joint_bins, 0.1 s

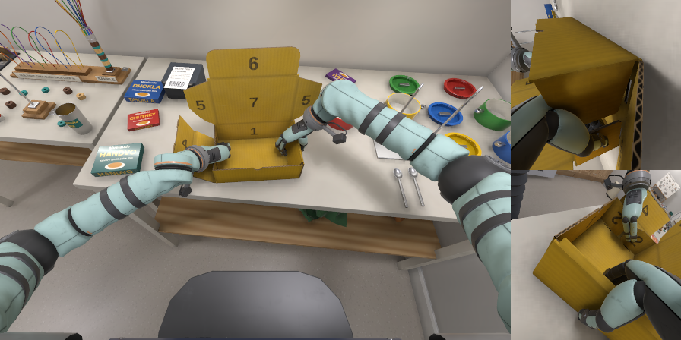R joints 57 39 -50 79 109 -82 -28, 513 -109 24, 0 -11 -99, -1 99 -11, 25, tips 13 24 104, 18 61 105, 3 63 105. L joints 31 40 -46 111 24 -51 -11, 519 110 32, 77 19 -61, -23 97 1, 0, tips 10 -32 104, 18 -41 105, 4 -42 104. Torso joints 259. Base. Head 0 52. Camera 123 0 551, 53 0 -85, 0 -100 0

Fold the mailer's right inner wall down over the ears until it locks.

127 128 129 128 129 128 127 21 128 129 127 128 127 128 128 128 128 128 128 128 128 128 128 128 0 128 128 128 128 128 128 128 128 128 128 128 128 128 128 128
